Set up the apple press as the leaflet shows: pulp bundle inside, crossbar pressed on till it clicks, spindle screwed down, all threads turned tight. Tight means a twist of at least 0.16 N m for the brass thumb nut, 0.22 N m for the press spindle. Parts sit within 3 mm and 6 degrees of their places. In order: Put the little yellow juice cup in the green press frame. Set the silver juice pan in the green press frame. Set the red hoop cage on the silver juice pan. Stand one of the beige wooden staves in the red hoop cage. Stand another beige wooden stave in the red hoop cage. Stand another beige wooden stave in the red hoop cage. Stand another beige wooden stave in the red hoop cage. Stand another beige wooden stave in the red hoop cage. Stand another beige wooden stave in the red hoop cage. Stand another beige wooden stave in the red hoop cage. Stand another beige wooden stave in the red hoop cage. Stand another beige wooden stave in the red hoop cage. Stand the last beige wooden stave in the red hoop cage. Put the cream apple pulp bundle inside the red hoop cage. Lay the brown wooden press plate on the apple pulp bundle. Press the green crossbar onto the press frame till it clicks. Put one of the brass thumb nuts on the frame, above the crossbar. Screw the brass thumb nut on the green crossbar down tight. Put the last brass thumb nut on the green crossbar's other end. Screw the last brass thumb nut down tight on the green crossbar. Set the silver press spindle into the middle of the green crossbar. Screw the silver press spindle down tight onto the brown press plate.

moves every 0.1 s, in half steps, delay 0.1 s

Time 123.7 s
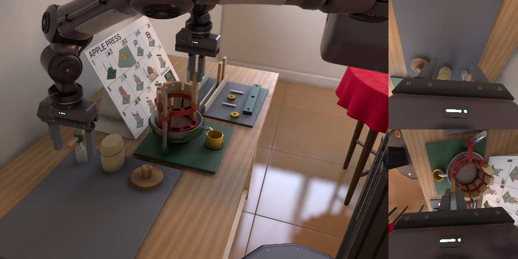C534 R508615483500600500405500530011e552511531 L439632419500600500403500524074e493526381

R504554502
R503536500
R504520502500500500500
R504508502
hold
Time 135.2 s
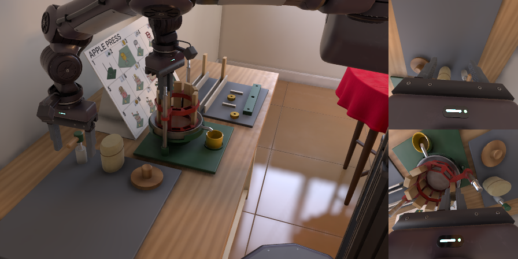C534 R487626476501600500443500418011e542520513 L439632419500600500403500524074e493526380

R504508502
hold
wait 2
R504502502500500500513
hold
hold
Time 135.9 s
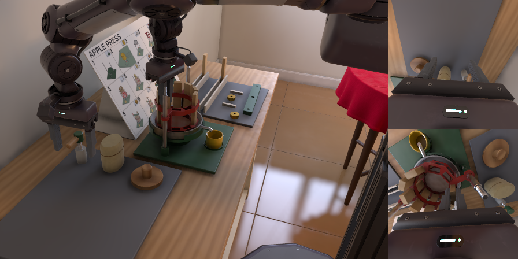C534 R487628476501600500443500418011e541522512 L439632419500600500403500524074e493526381

hold
hold
hold
R503492500
R503484500
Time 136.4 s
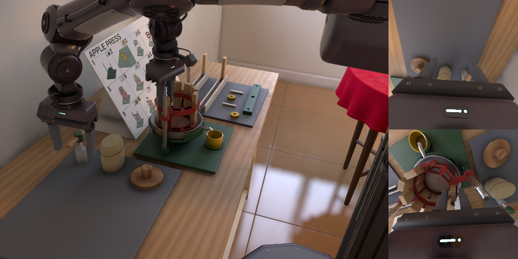C534 R487629476501600500443500418024e541522512 L439632419500600500403500524074e493526381

R504468504500502500500
R502448511500504500500
R503446535499510501500e512466524
R503464571500520500500
R504480598500528500500
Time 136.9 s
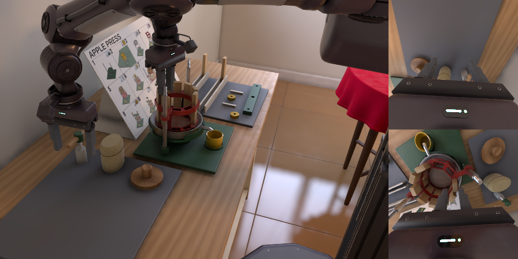C534 R487619480500600500439500420024e543516516 L439632419500600500403500524074e493526381

R506490606500532500500
R509496606500532500500
R514500605500532500500
R518502604500532500500
R519502602500534500500
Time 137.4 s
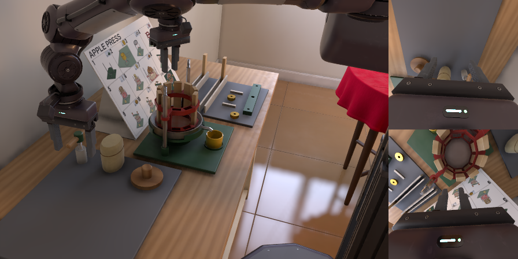C534 R488617508500600499419500442024e552515532 L439632420500600500403500524074e493526381

R521504604500534500500e526502531
R524506604500532500500e526502528
R525506603501532501500e526510528
R531508600500532500500e525518526
R534510600500532500500
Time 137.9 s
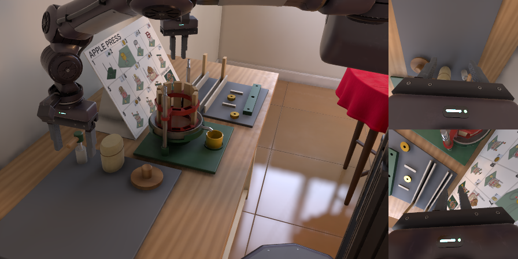C534 R494619537500600499405500470024e562516543 L439632420500600500403500524074e493527380

R536512597500532500500
R538514596503532500500
R539514595503532500500
R541514593500532500500
R545518592500532500500
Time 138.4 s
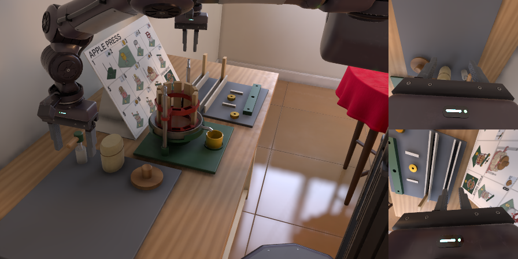C534 R503622565500600500400500501024e570520550 L439632420500600500403500524074e493526381

R547522588500530500500
R545524584500528500500
R540526569501524501500
R532530549503518500500
R522526529501512499500
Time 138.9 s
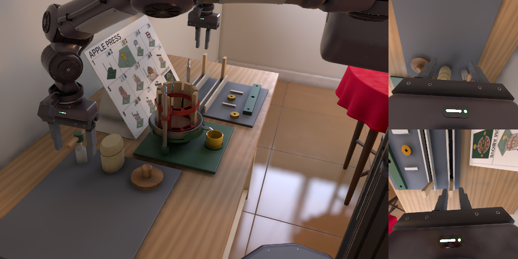C534 R515629589500600499404500529024e574527553 L439632420500600500403500524074e493526380

R510518507
R504510499
hold
hold
hold
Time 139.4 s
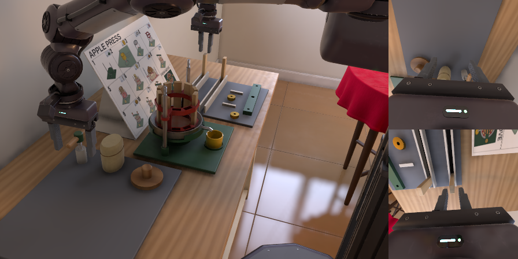C534 R517634593500600500406500534024e572532551 L439632420500600500403500524074e493526381

hold
hold
R504498493
R503496489
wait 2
R503498497
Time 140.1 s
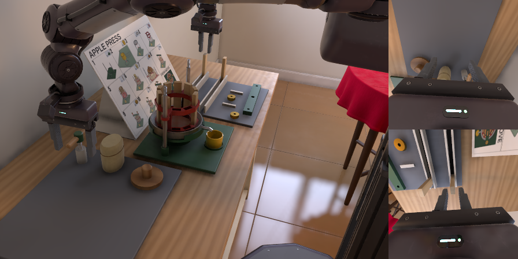C534 R517634592500600500406500534024e573531552 L439632420500600500403500524074e493526381

R503504497
R504512496
R506524495
R507530496
R506524497
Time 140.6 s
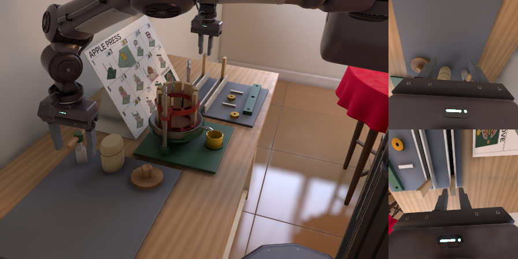C534 R517637592500600499406501534024e572534551 L439632420500600500403500524074e493526381

R504514496
hold
R504500496
R504498496501500501485
hold
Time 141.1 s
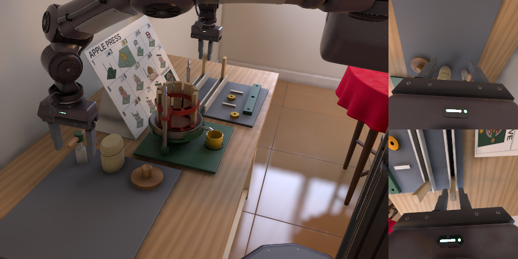C534 R517642592500600500406500534024e571537549 L439632420500600500403500524074e493526381

hold
hold
R503496497
R504488496
R504476496500500500497
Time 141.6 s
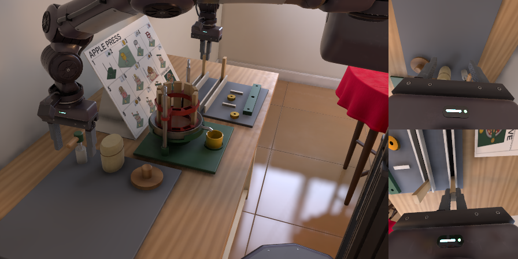C534 R517642592500600500406500534011e571536550 L439632420500600500403500524074e493526381

R504452496
R506430489
R510424461500506500500
R512428431500510500500
R514438413500512500500
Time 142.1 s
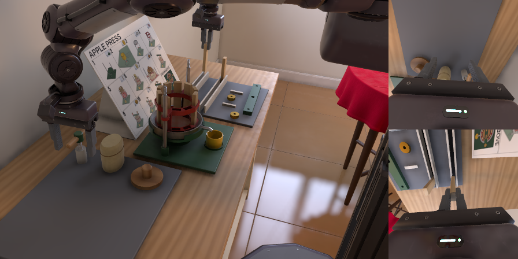C534 R518628588500600500407500535011e579526556 L439632420500600500403500524074e493526380

R513446403499512499500
R509454398499514499500
R505458397499514499500
R502462397499514499500e494482497
R502464397500516500500e485470492
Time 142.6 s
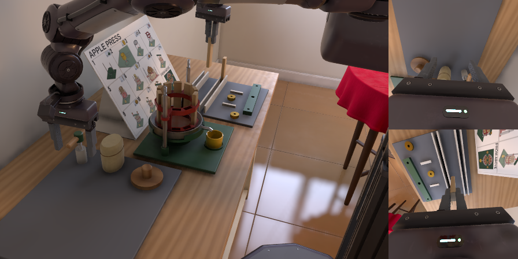C534 R520613562500600500411500546011e591520560 L439632420500600500403500524074e493526381

R499466394500516500500e476472489
R495468392497514500500e467472485
R491470394497514500500e455470479
R488470396499516499500e446466471
R486472395499516499500e442472467
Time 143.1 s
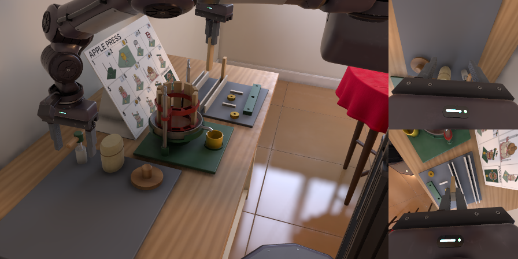C534 R519604534499600500419499559011e585511557 L439632420500600500403500524074e493526381

R484474395500514500500e438474460
R481476395500514500500e435474454
R476478396500516500500e434480450
R472482397499516501500e434486444
R471484399497516500500e434480433
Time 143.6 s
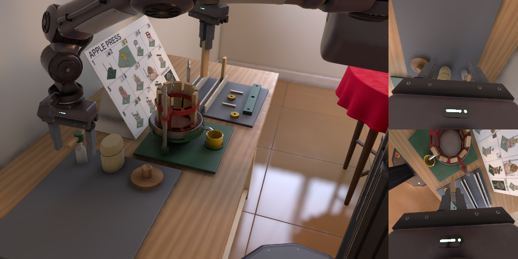C534 R513598505500600501429499570011e569503546 L439632420500600500403500524074e493526381

R468488399499514499500e435482424
R468498407500514500500
R474518428499510501500
R483536453499506501500
R494542479
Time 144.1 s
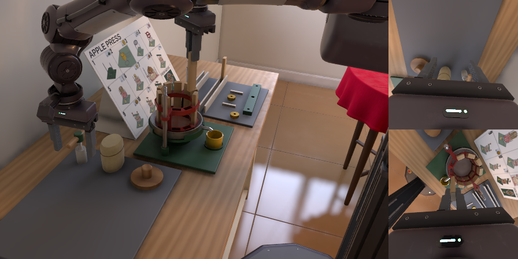C534 R504597479500600500439500579011e553502529 L439632419500600500403500524074e493526381

R500538497
R503524503
R504512502
hold
R503500500
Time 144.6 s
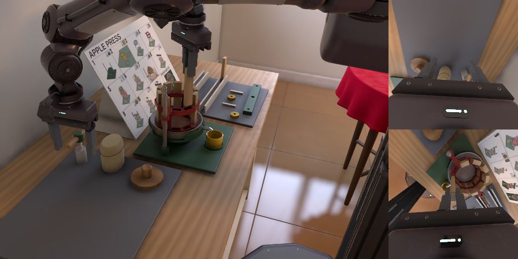C534 R503606476500600500440500580011e550507526 L439632420500600500403500524074e493526381

hold
hold
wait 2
R503498503
R503498506
R503500506500502500500
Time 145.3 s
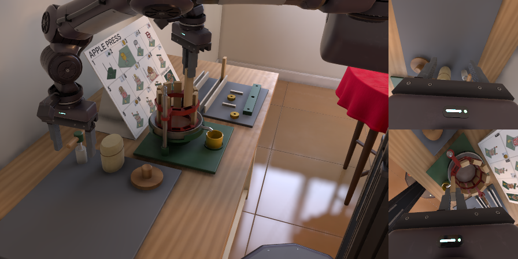C534 R503606476500600500440500580011e550508526 L439632419500600500403500524074e493526381

hold
hold
R503502500
R506510500
R504522502
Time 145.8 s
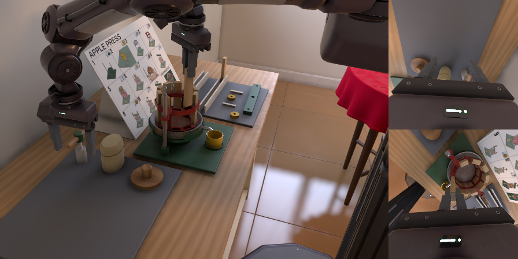C534 R503607476500600500440500580011e550508526 L439632419500600500403500524074e493526381

R504532502e492514491
R503552500
R503568500
R503566500
R504554502
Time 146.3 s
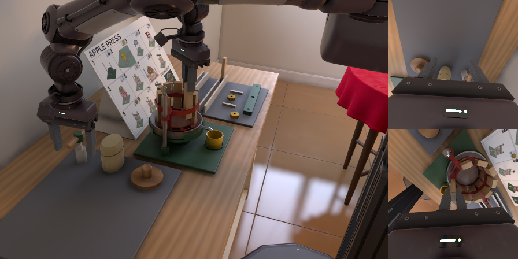C534 R503619476500600500440500580011e547514525 L439632419500600500403500524074e493526381

R503538500
R504522502
R504510502
hold
hold
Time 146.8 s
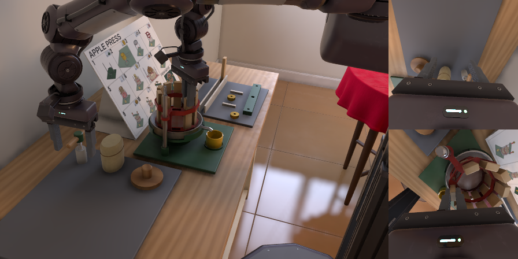C534 R503629476500600500440500580011e546520523 L439632419500600500403500524074e493526381

hold
R501500501500498500513
hold
hold
hold
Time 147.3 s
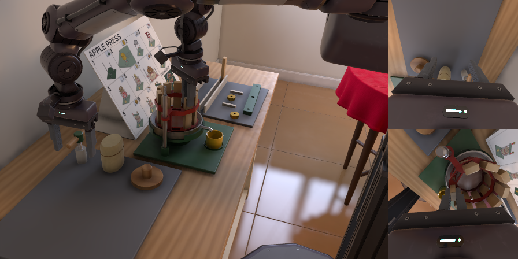C534 R503629476500600500440500580018e546520523 L439632419500600500403500524074e493526381

hold
hold
R504492502
R504484502
R507468504e504476504
R511448512
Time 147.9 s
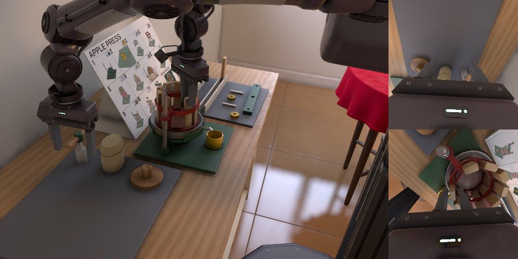C534 R503627477500600500440500580024e546520524 L439632419500600500403500524074e493526381

R523446533501496501500
R543462566500488500500
R555482588500484500500
R556492598500484500500e563482570
R553498598500484500500e563480559
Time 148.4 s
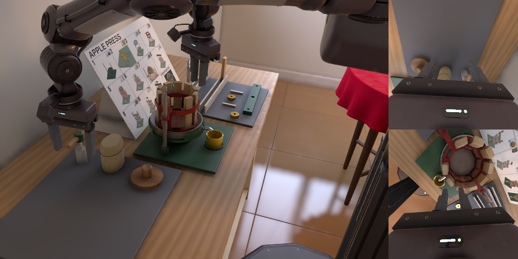C534 R511617490499600500434499575024e556511536 L439632419500600500403500524074e493526381

R551502598499484499500
R545502598499484499500e570508555
R542504600500486500500e573522552
R542508603503486500500e579530549
R538510605501484499500e571528538
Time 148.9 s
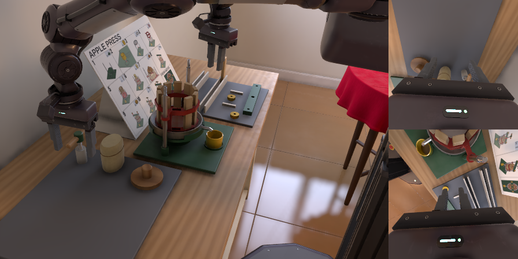C534 R524617517500600499423500564024e578510553 L439632419500600500403500524074e493526381

R532510604500484500500e564524528
R529512604500484500500e559520522
R526512604503484500500e548524516
R521514604503484500500e534520510
R518518604500484500500
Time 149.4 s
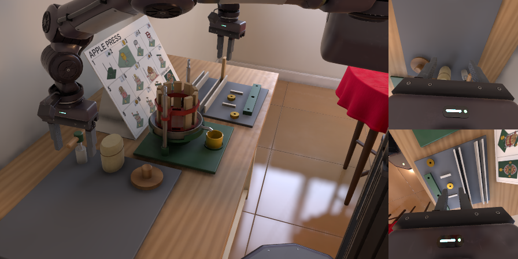C534 R532621547500600500414500552024e597517562 L439632420500600500403500524074e493526381

R514518605500484500500
R511520602501484501500e499518501
R510524598501486501500e489522500
R507528584501488499500
R502532564501490499500
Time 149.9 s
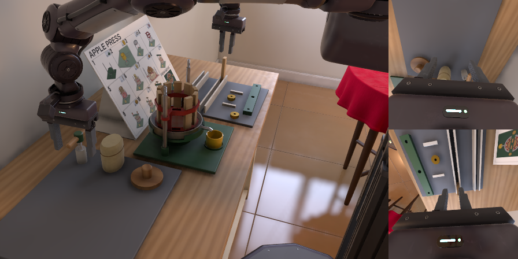C534 R536627576500600499408500538024e601521562 L439632420500600500403500524074e493526381

R500528538501494501500
R502520514e486524500
R503510500e494518497
Re493510498
hold
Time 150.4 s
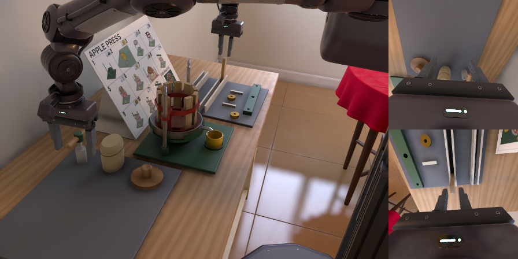C534 R536634586500600499406500534024e597526562 L439632420500600500403500524074e493526381

hold
hold
hold
R502498496
R500498494
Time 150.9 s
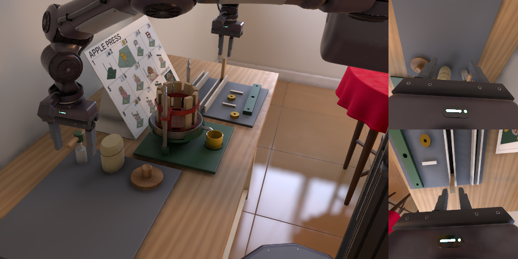C534 R536634586500600500406500534024e597526562 L439632420500600500403500524074e493526381

R500496494
R500496494
hold
hold
R503506497
R503514497
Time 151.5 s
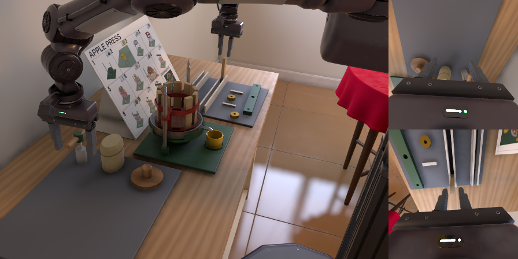C534 R536634585500600500406500534024e597526562 L439632420500600500403500524074e493526381

R504524496
R503528497
R504524496
R503514497
hold
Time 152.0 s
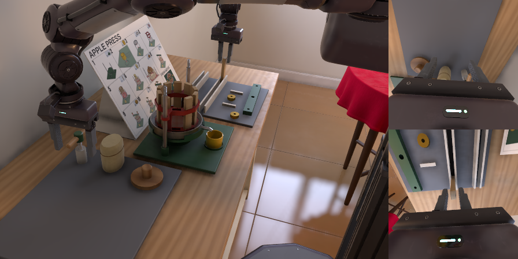C534 R536641585500600499406500534024e595529561 L439632420500600500403500524074e493526381

hold
R500498497500500500485
hold
hold
hold
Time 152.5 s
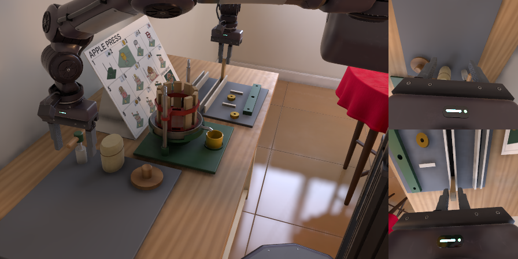C534 R536642585500600499406500534013e594530561 L439632420500600500403500524074e493526381

R503496497
R503490497
R503478497500500500497
R503456497
R502438490
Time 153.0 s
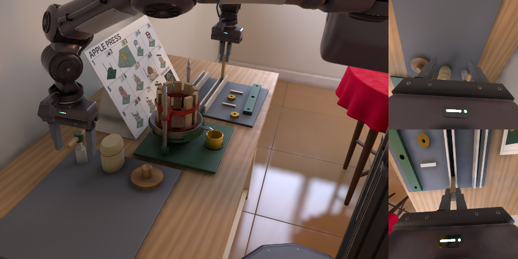C534 R536638585500600499406500534011e595529561 L439632420500600500403500524074e493526381

R498432463501510499500
R495436433501520499500
R491444415500524500500e511478503
R489450406500526500500
R488456405500526500500
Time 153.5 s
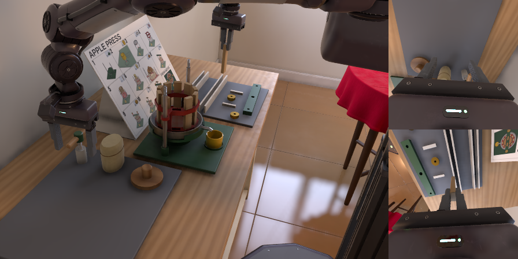C534 R535622570500600500412500547011e602522563 L439632420500600500403500524074e493526381

R485458405500526500500
R482460405499528499500
R479462405499528499500e461480493
R476462404500528500500e449466487
R475462403500528500500e441460481
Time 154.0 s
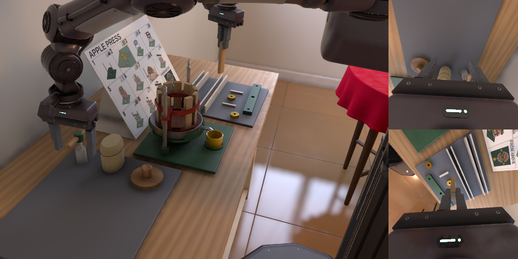C534 R529611544500600500427500569011e598519562 L439632420500600500403500524074e493526381

R473466404499528499500e438464478
R470466407497530500500e430466469
R468468407500530500500e429468465
R465470407500528500500e426464457
R462472410499528501500e428472452
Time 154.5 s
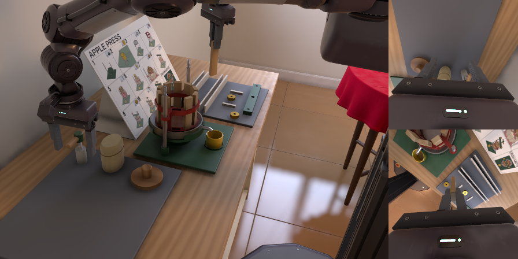C534 R521602518500600500449500586011e582509555 L439632420500600500403500524074e493526381

R459472410499530501500e430472445
R459474410500530500500e428476438
R455476411500530500500e431486436
R450482412499530501500e434494433
R450488415499528501500e439488423
